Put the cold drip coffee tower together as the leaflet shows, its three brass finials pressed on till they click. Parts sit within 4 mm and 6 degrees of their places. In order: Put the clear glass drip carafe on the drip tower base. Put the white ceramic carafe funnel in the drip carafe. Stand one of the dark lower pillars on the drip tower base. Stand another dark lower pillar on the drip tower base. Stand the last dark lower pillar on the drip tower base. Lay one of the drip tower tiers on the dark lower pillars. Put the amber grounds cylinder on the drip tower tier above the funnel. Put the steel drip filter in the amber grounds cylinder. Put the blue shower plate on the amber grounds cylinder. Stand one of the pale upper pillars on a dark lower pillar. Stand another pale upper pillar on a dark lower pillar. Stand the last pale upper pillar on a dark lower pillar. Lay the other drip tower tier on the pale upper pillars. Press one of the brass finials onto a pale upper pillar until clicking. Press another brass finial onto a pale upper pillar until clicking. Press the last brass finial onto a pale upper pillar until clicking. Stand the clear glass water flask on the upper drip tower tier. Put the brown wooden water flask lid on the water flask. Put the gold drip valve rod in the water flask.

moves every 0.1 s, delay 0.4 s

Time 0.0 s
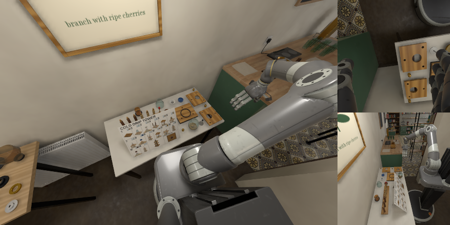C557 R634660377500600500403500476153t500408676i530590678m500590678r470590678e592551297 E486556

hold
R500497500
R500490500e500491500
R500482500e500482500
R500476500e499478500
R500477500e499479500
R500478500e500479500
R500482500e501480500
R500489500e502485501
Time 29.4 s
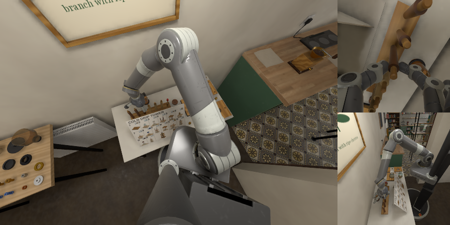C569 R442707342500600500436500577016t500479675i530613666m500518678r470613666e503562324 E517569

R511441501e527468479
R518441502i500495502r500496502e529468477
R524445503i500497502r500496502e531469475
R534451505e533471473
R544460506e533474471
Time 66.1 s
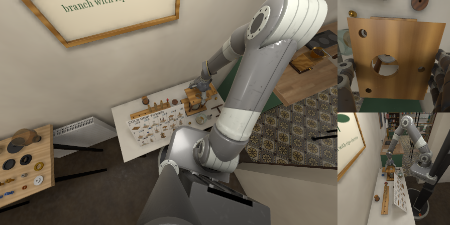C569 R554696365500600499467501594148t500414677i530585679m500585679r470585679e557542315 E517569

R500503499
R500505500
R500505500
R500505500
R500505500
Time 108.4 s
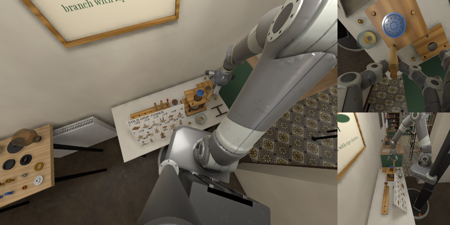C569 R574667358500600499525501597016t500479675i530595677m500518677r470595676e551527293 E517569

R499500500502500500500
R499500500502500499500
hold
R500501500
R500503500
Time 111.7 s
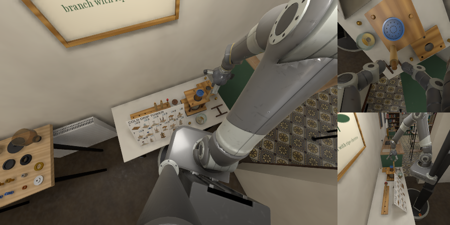C569 R570663358501600503526497597030t500472676i530612668m500526678r470619662e549525290 E517569

R442519496i500505496
R442519495
R442519495i500502498
R442519496
R442519496i500502498
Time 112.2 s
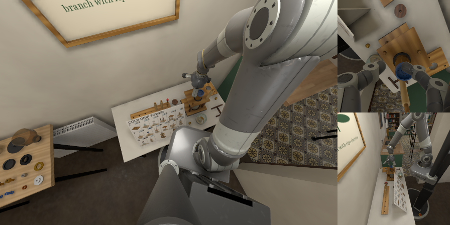C569 R538672356501600501526499597030t500472676i530622660m500526678r470625657e540526292 E517569

R442519496499500501500
R442520496
R443520497
R443520496
R448519496
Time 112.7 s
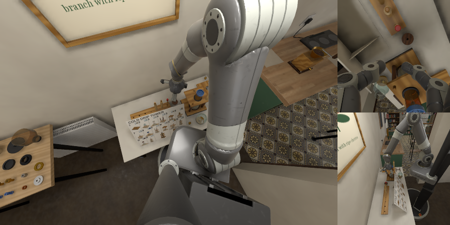C569 R506682354501600501526499597030t500472676i530623659m500526678r470625657e526531299 E517569

R455518497
R468515498
R481511498
R492505499
hold
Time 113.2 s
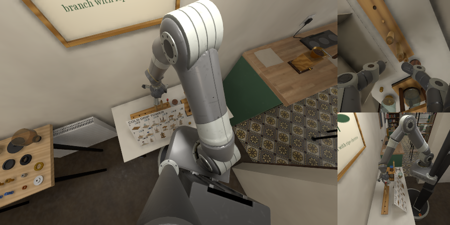C569 R476693352501600500526500597030t500472676i530623659m500526678r470625657e507541305 E517569

hold
hold
R501506500
R501513500
R500519501
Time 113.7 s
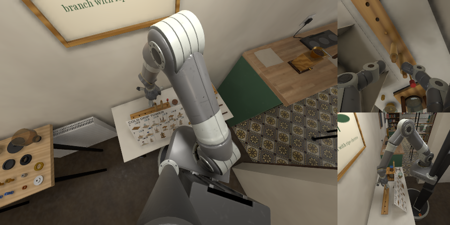C569 R468697351500600500526500597030t500472676i530623659m500526678r470625657e500546307 E517569

R500523501
R501521500
R501517500
R500513500
R500510499
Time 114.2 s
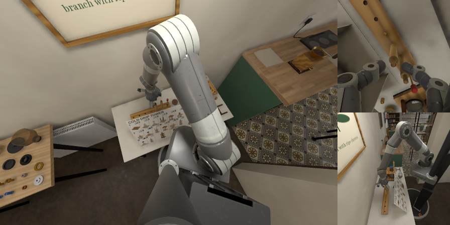C569 R468704351500600500526500597030t500472676i530623659m500526678r470625657e499549309 E517569

R500506499
hold
hold
hold
hold
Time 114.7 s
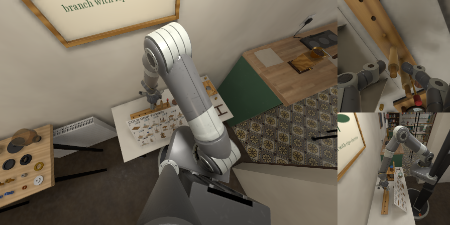C569 R468712351500600500526500597030t500472676i530623659m500526678r470624657e496555314 E517569

Rt500508500i500502498m500492500
Rt500511500m500489500
Rt500511500m500489500
Rt500503499i500502498m500495498
Rt500506497i500499501m500486494r500496503
Rt500512494i500495504m500478489r500492507
R500497500i500492506m500480491r500493506
R500491500t500514494i500491506m500479491r500492506
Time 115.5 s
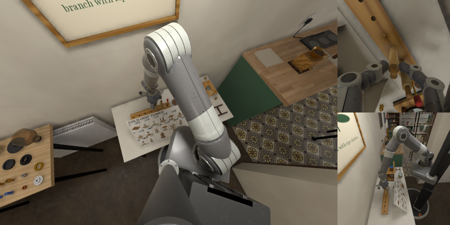C569 R468712351500600500526500597018t500479676i530622660m500520679r470625657e495555314 E517569

R501485500t500514495i500492506r500492506
R501481500i500492505r500492505
R501472500i500492505r500492505
R502460500i500495503r500493504
R504450501499501500500i500495503r500492504
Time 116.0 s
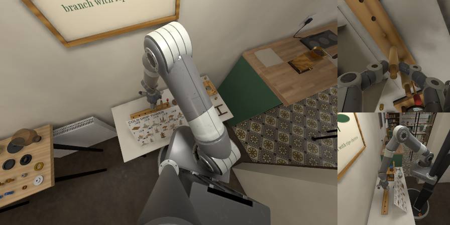C569 R468710351500600500526500597016t500479675i530613666m500518677r470616664e496554313 E517569

R508444503
R513442505499501499500r500493503
R519443506500502499500i500498501r500493503
R528448509
R538455512499502500500
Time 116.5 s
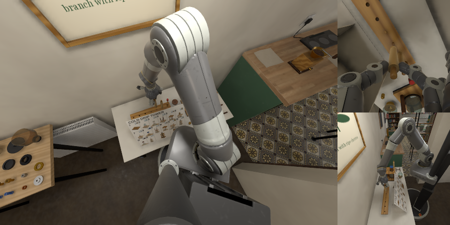C569 R469692352499600500526500596016t500479675i530603673m500518677r470604672e503542305 E517569

R546468516
R553482518499502499500
R557494519499502499500
R558503519
R558508520500502499500
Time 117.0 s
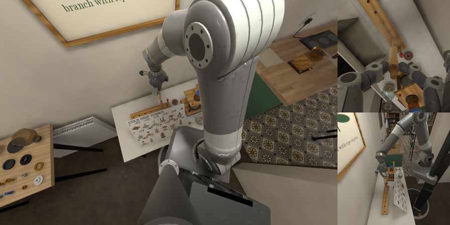C569 R482663356499600501529499596016t500479675i530600674m500518677r470595676e519528291 E517569

R557509519e510504514
R557509519500502500500e511506515
R557510519e514507518
R555510518500501499500
R549510517501502499500
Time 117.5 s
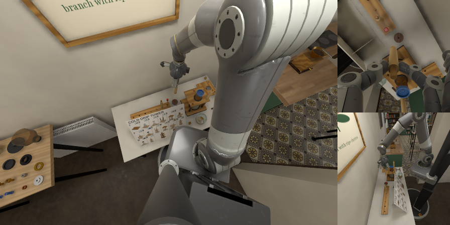C569 R512660366500600500532500595016t500479675i530600674m500518677r470595676e529527292 E517569

R538510513
R526509508
R514506504
R505503502
hold
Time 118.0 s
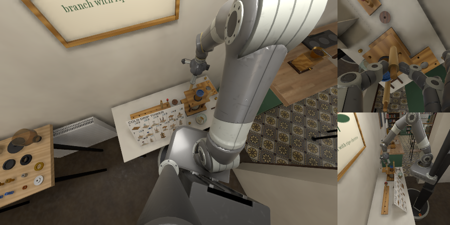C569 R542666376500600500535500594016t500479675i530600674m500518677r470595676e536531302 E517569

hold
hold
hold
R499501499
R499503499
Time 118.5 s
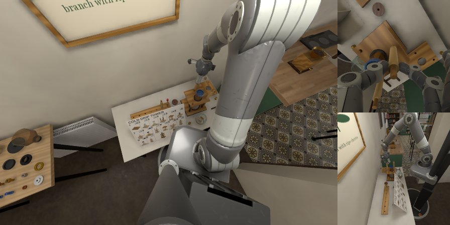C569 R550669378500600500536500593016t500479675i530600674m500518677r470595676e539533306 E517569

R500505499
R500505500
R500505500
R500505500
R500505500
R500504500
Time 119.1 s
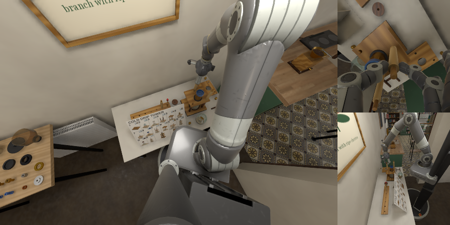C569 R550670378500600500535500594016t500479675i530600674m500518677r470595676e539533306 E517569

R500504499
R500505499
R500505500
R500504500
hold
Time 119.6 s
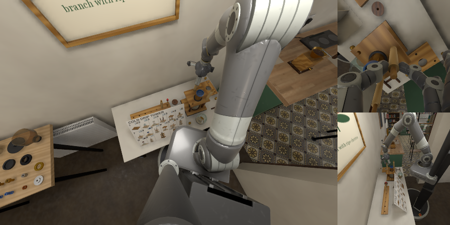C569 R550673378500600500535500593016t500479675i530600674m500518677r470595676e539535308 E517569

hold
Rt500510496i500499500m500484494
R500499500t500504499m500494498
Rt500499500i500501500m500501500
Rt500498500i500501500m500502500
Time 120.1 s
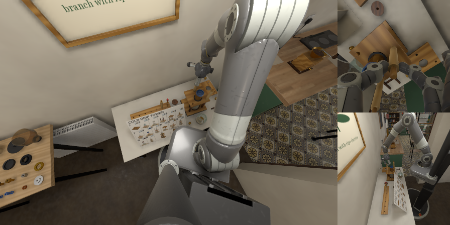C569 R550675378500600500536500593016t500479675i530600674m500518677r470595676e539535309 E517569

Rt500497500m500503500
R501499500t500496500m500503500
R501493500t500495500i500512493m500504500r500514493
R500485500i500518488m500504500r500517491
R498474499i500516489r500517490
R493467498i500512490r500516489
R474478492i500508493r500513490
R454496485r500509493
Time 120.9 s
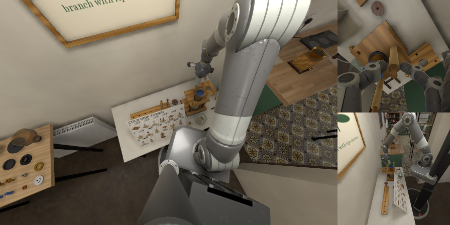C569 R550673378500600500536500593026t500474676i530603673m500523678r470598675e539535308 E517569

R443511482i500503497
R442518482i500503497r500502498
R445521481
R445522481i500506494r500501499
R444524482r500504496
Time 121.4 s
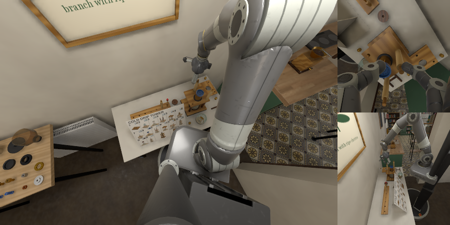C569 R539663375500600501536499593031t500472676i530620662m500526678r470623659e535529299 E517569

R446526482r500504496
R448528483
R451531484
R458534486r500504496
R468535489
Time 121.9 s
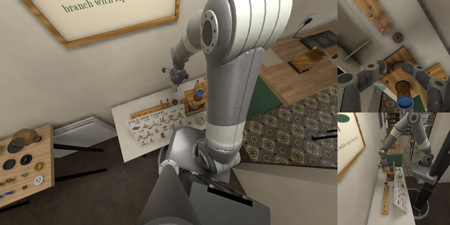C569 R508674365501600500536500593031t500472676i530619662m500526678r470622659e523532300 E517569

R481529494
R492521498
R498510499
R500502500500500501500
hold
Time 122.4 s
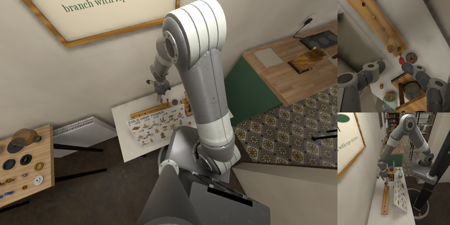C569 R483692357501600500536500593031t500472676i530619662m500526678r470622660e507541306 E517569

R501500500
hold
hold
R501505500
R501512500
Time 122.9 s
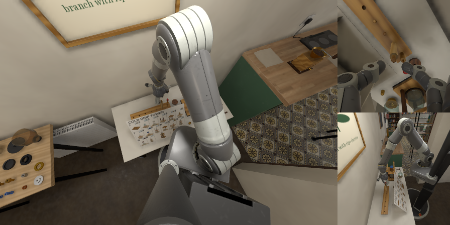C569 R481698356500600500536500593031t500472676i530619662m500526678r470622660e504545309 E517569

R500520500
R500523501
R501521500
R501517500
R500513500
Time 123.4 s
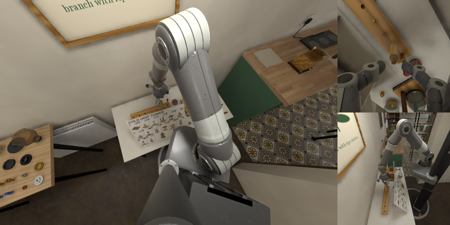C569 R481701356500600500536500593031t500472676i530619662m500526678r470622660e504546310 E517569

R500510500
R500505500
hold
hold
Rt500504500m500496500r500503497
